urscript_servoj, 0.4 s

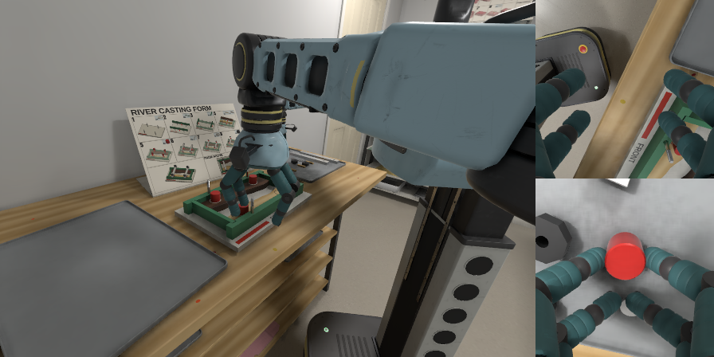R joints 59 80 -70 60 91 -78 -97, 406 -636 29, 0 1 -100, 25 97 1, 23, tips 19 -19 130, 19 20 131, -19 8 127, -19 -10 127. L joints 97 67 -88 123 -83 95 45, 394 236 172, 0 0 -100, 98 -22 0, 56, tips 19 36 131, 19 -36 131, -19 -36 131, -19 36 131. Torso joints 705. Base. Camera 351 587 376, 8 -92 -39, -99 -10 4
servoj([1.0222, 1.3997, -1.2172, 1.0439, 1.5933, -1.3652, -1.6884]) # right
rq_move(203) # right
set_thumb([0.019, -0.019, 0.130]) # right
set_index([0.019, 0.020, 0.131]) # right
set_middle([-0.019, 0.008, 0.127]) # right
set_ring([-0.019, -0.010, 0.127]) # right
servoj([1.6943, 1.1621, -1.5377, 2.1542, -1.4494, 1.6653, 0.7769]) # left
rq_move(128) # left
set_thumb([0.019, 0.036, 0.131]) # left
set_index([0.019, -0.036, 0.131]) # left
set_middle([-0.019, -0.036, 0.131]) # left
set_ring([-0.019, 0.036, 0.131]) # left
set_torso([0.705])
set_base([0.000, 0.000, 0.0000])

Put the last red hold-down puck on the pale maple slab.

servoj([1.0810, 1.4316, -1.1752, 1.0825, 1.5603, -1.4621, -1.6754]) # right
rq_move(234) # right
set_thumb([0.019, -0.018, 0.130]) # right
set_index([0.019, 0.015, 0.130]) # right
set_middle([-0.019, 0.015, 0.129]) # right
set_ring([-0.019, -0.017, 0.130]) # right
rq_move(127) # left
set_index([0.019, -0.037, 0.131]) # left
set_base([0.000, 0.000, 0.0003])
